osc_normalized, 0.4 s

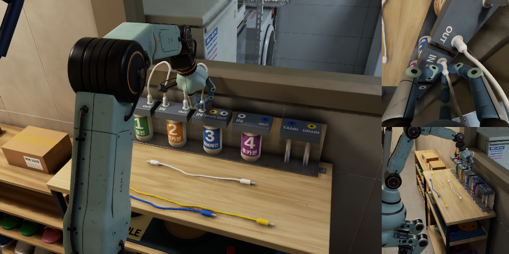R 581 5 182, 38 -12 -92, 92 5 38, 12, tips 0 -14 145, 11 7 145, -13 7 145. Base. Camera -277 -303 718, 76 31 -57, 34 -94 -5

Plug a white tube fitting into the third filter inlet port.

[0.005, 0.000, 0.002, 0.146, 0.128, 0.000, 0.61, 0.000, -0.029, 0.010, 0.044, 0.021, 0.012, -0.037, 0.018, 0.011, 0.000, 0.000, 0.000]
